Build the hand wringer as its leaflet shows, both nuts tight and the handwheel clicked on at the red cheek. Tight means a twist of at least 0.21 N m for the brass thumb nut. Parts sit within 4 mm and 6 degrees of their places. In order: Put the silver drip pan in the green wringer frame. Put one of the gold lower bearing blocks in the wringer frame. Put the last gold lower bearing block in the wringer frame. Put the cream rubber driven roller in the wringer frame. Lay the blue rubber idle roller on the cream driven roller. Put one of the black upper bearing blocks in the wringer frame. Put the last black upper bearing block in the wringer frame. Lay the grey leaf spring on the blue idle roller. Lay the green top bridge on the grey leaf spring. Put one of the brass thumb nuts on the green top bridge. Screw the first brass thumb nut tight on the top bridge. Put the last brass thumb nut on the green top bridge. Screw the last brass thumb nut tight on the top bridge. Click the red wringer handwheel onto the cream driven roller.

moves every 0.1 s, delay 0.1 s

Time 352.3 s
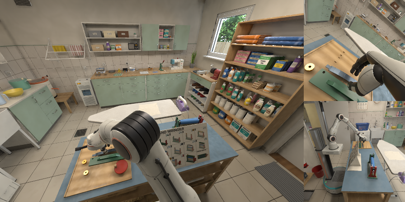C532 R408685369500600500475500597031t521540677i533592678m509593678r486557593l469555585e487555294

R489510504
R489517504
R493520503
R498517501
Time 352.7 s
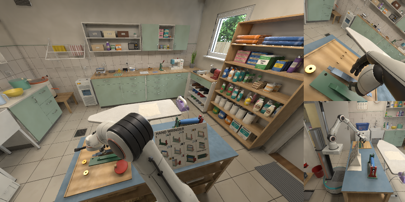C532 R404691371501600500475500597031t521540677i533592678m509593678r486557593l469555585e483559296

R500513500
R500506502
R500501505
R499498508
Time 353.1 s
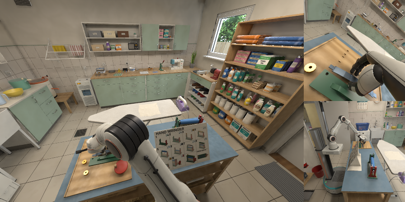C532 R403696372501600500474500597031t521540677i533592678m509593678r486557593l469555585e480562299

R499499508
R499499507
R499499506
Rt501501500
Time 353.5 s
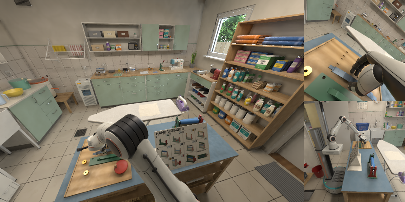C532 R402696376500600500475500597032t521539677i533592678m509593678r486557593l469555585e479563300

hold
R502499497t501502500
R503500495
R503502495
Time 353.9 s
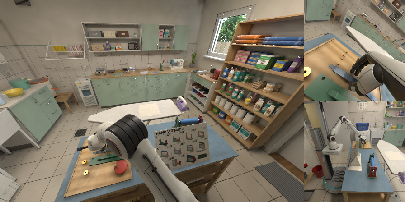C532 R402696376500600500475500597031t522540677i533592678m509593678r486557593l469555585e479564301

R502504496t500499500
R501504497
R501502498
R501500499
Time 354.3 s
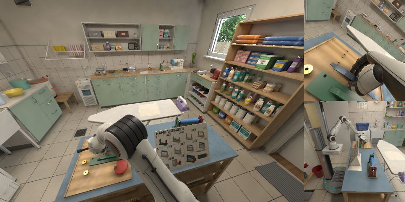C532 R402698374500600500475500597030t522540677i533592678m509593678r486557593l469555585e479564300

hold
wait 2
Rt500506500i500494500m500494500
hold
Rt500506500i500499500m500494500
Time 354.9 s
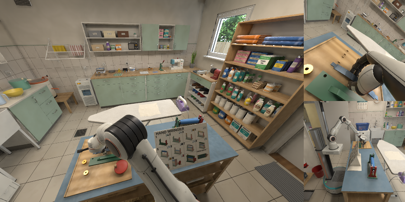C532 R402698374500600500475500597025t522543677i533590679m509590678r486557593l469555585e478564300

Rt500501499i500501499m500498499
Rt500507498i500494498m499497498l501500499
Rt501512496i499491498m499494497r500500496l501501496
Rt501517496i499490498m499492497
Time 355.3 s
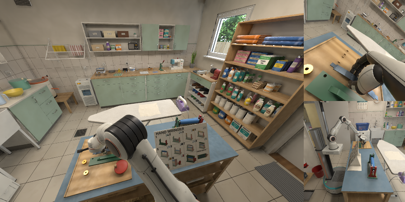C532 R402698374500600500475500597022t522544677i534588678m509587678r486557593l470555584e479564300

Rr500500496l501501496
R502493500r499500496l501501496
R503483500t501516495r499500496
R508473502r500501496l500501497
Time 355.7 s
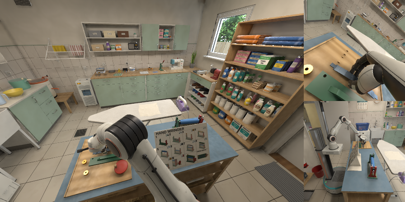C532 R403697374500600500475500597021t521545677i534588678m509587678r486557587l470557579e479564300

R516466504r500501496l500501497
R527463508499501500500
R538462512m500493497r500501496l500501497
R546464515500501500500
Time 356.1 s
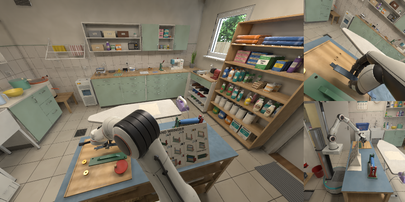C532 R411683377500600500475500597021t521545677i534587678m509587678r486558583l470558575e487556297

R551466516500502500500
R553470517t502515496r499502498l500501499
R555473518
R556475518500501499500
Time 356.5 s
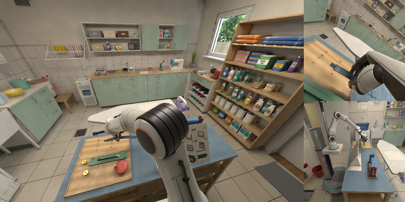C532 R432670384499600500477500597021t521545677i534587678m509587678r486560580l469559573e502548292

R557477518
R557479518500502499500
R558481518
R558482519
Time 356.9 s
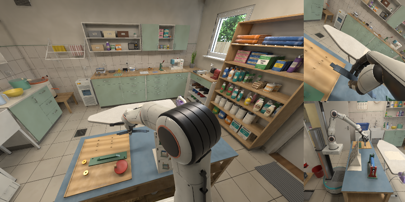C532 R456661392499600500479500598021t521545677i534587678m509587678r486560579l469560573e515543287

R558484519500501499500
R559485519
R559486519500501498500
R559487519
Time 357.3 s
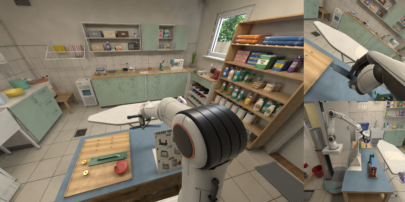C532 R481654401499600500480500598021t521545677i534587678m509587678r486560579l469560573e522541283

R559489518500501499500
R559489518
R559490519500502499500
R559492519
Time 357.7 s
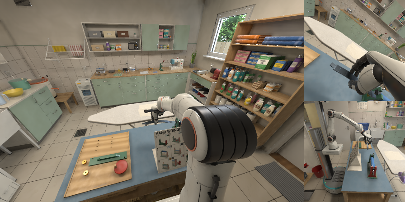C532 R506650409499600499481500598021t521545677i534587678m509587678r486560579l469560573e526541285

R559493518
R560494518501501498500
R560495518
R559496518501502499500
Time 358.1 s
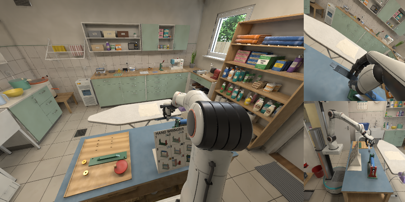C532 R532647418499600499483500598021t521545677i534587678m509587678r486560579l469560573e531543291

R559497519
R560499519t503515496i498491497r500501500
R557502518500501499500
R553503516500502499500
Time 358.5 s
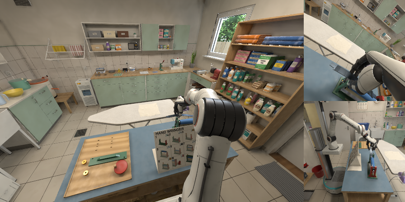C532 R557647427499600499484500599021t521545677i534587678m509587678r486561580l469560573e539547300

R548505515501502499500
R539508512501502499500
R531512509
R520514505501501499500
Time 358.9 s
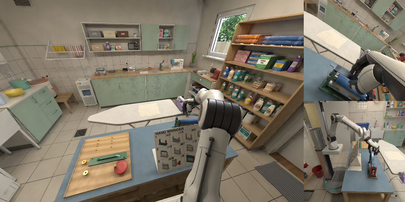C532 R576651433499600499486501599021t522545677i533587678m509587678r486561580l469560573e547554310

R510515502
R503511500
hold
hold
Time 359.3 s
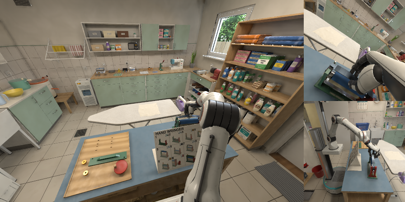C532 R581657435499600499487501599021t522545677i533587678m509587678r486561580l469560573e551558314

hold
hold
hold
R497498499
hold
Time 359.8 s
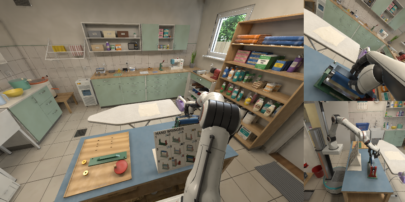C532 R581657435500600500487500599021t522545677i533587678m509587678r486561580l469560573e551557314

hold
hold
R499499498
R499500498500497499500
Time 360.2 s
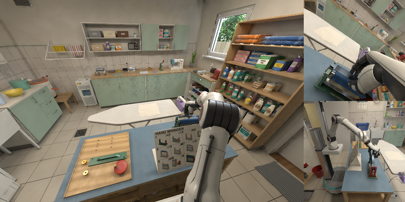C532 R580657435500600500487500599021t522545677i533587678m509587678r486561580l469560573e550557314

R500501498499495499500
R500501498499496500500
R500502499
R500502499
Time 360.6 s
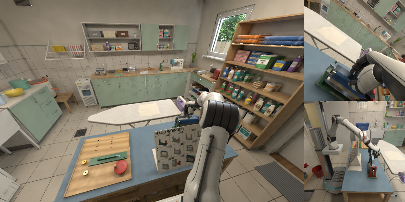C532 R580658434501600499482501598021t522545677i533587678m509587678r486561580l469560573e551558314

R499502499
R499502498
R499503498
R500503499
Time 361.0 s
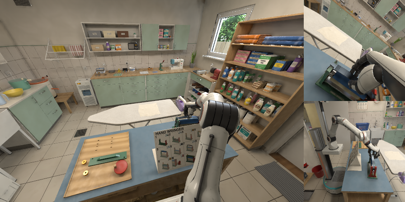C532 R580659434500600499482501598021t522545677i533587678m509587678r486561580l469560573e551559315

R500503499
R500504499
R500504498
R499504498
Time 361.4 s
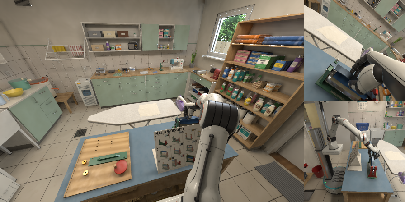C532 R580661434500600499482501598021t522545677i533587678m509587678r486561580l469560573e552559316

R499504498
hold
hold
hold
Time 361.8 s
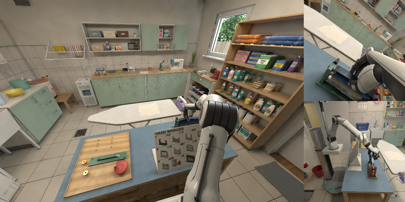C532 R580663434500600499482501598021t522545677i533588678m509587678r486561580l469560573e552559316

R500499499t501508498i499494499m500497499
Rt500501500i500499500m500499500
Rt500499500i500501500m500501500
Rt500499500i500502500m500502500
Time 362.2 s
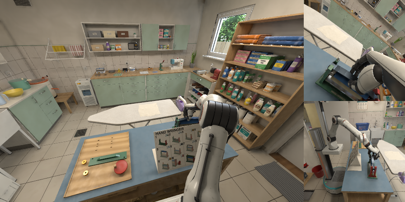C532 R580663434500600499482501598022t522544677i534588679m509587678r486561580l469560573e552559316

Rt500498500i500502500m500502500
Rt500498500i500502500m500503500
hold
Rr500497504l501497503
Rr500495505l500498504
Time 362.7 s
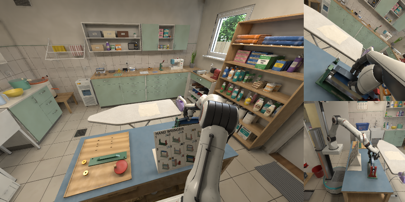C532 R580663434500600499482501598028t522541677i534591679m509591678r486561580l469560573e552560316

Rr500498508l501497508
R499494498r500499505l500499505
R500485498r500500504l501500503
R496475499t499500500r500500503l501500502
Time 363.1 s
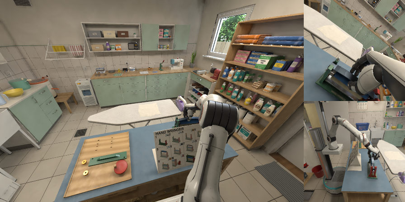C532 R580663434500600499482501598029t522541677i534591679m509591678r486557588l469556580e552559316

R488469499r500500503l501500502
R474471497r500500503l500500502
R458478494r500500503l500500502
R447485490500499500500
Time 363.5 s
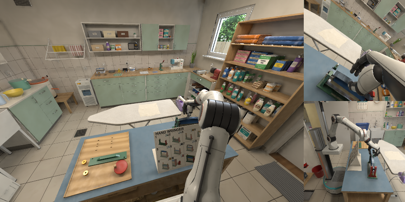C532 R575652434500600499482501598029t521541677i534591679m509591678r486557591l469556582e548555312

R442490486r500500502l501499502
R440492484
R441495482
R442497481
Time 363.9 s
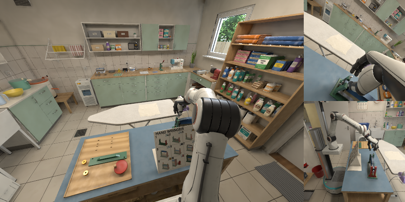C532 R551647429501600500481501598029t521541677i534591679m509591678r486557594l470555585e538548303

R442498479
R443499479
R442501477500499501500
R443502476
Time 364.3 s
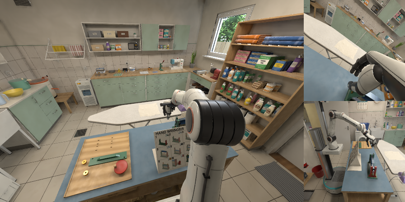C532 R526647421501600500481501598029t521541677i534591679m509591678r486557594l470555585e531544293

R445502476
R445503476
R444505474
R444506473
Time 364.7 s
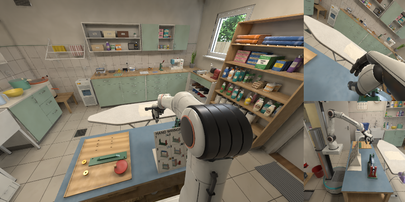C532 R502648411501600500481500598029t521541677i534591679m509591678r486557594l470555585e526542285

R445506472499499501500
R446507472
R447508472
R448510471
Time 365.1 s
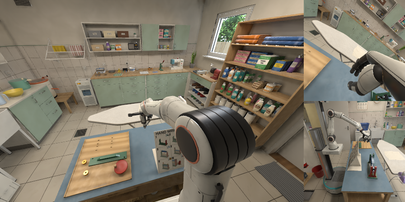C532 R478651399501600500480500598029t521541677i534591679m509591678r486557594l470555585e523541281

R449511469
R449512468
R450513469500499501500
R451516468
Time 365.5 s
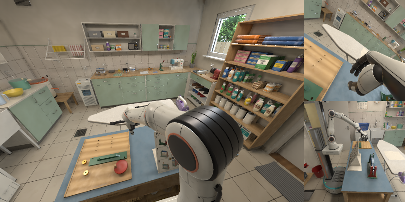C532 R455656386501600500480500598029t521541677i534591679m509591678r486557594l470555585e518541281

R452518467
R455519467
R457521467
R462523469
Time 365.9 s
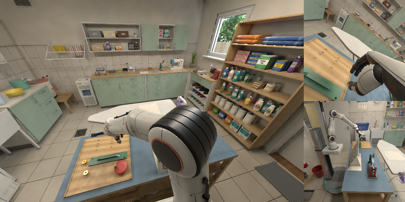C532 R434663372501600501479500598029t521541677i534591679m509591678r486557594l470555585e510543282

R468524472
R477525476
R484524482
R491522488
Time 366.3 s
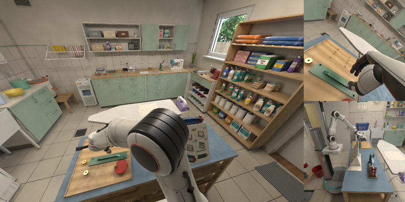C532 R420674360501600501479500598029t521541677i534591679m509591678r486557594l470555585e500546284

R496519494500499501500
R499513497
R501505499
hold
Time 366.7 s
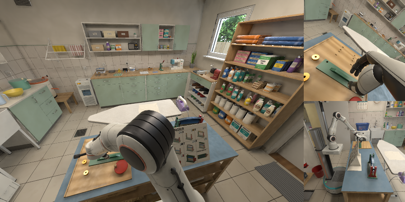C532 R417682357501600501479500598029t521541677i534591679m509591678r486557594l470555585e494549286

hold
R501499499
hold
hold
R503500500
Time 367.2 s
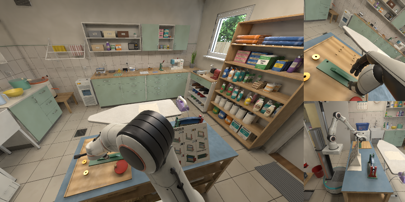C532 R417683357501600500479500598029t521541677i534591679m509591678r486557594l470555585e494549286

hold
hold
hold
R497504501
R492509504
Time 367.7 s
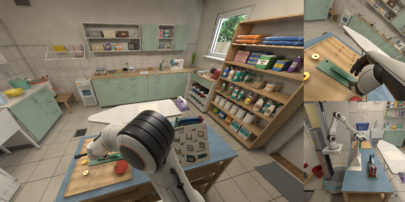C532 R417683357501600500479500598029t521541677i534591679m509591678r486557594l470555585e494549286

R490515505
R492517504500500501500
R496518502
R499516501
